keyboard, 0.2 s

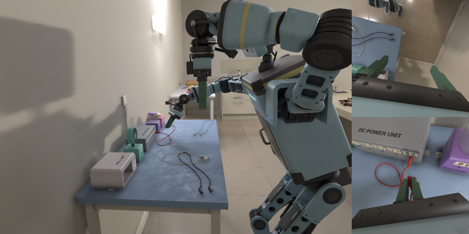R -72 439 1526, -54 81 -21, -35 1 94, 10. L 75 122 681, 0 100 0, -13 0 -99, 110. Base. Camera 519, -1 24 97, 100 4 0

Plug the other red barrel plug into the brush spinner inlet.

R> d3 f1 w37 e8 x10
